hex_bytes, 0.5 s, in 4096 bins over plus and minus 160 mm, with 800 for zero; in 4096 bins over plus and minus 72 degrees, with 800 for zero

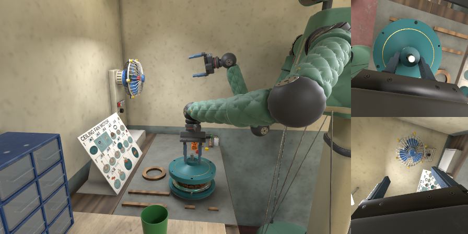R 103 56 1300, -97 17 19, 23 90 37, 110. L 72 429 841, -3 93 -38, -100 1 10, 50. Base. Camera 1403, 0 27 96, 100 0 0

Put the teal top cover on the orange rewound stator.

80080180480080080000071E80DA10800800800A35800800800
